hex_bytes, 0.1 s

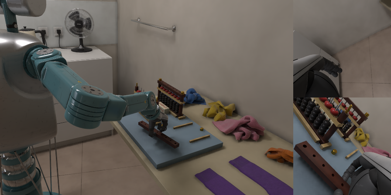R 70 538 832, 0 100 0, 71 0 70, 10, tips 18 28 107, 18 63 108, 6 45 63. L -641 561 1307, -8 99 -11, -60 -14 -79, 96, tips 15 12 123, 21 -106 124, 4 -106 125. Base. Camera 1385, 2 40 92, 100 -4 0

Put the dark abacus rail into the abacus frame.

80080078E80180081DFFF800800800800800800800800800800800800800800800000800800800800800800800800800800800800
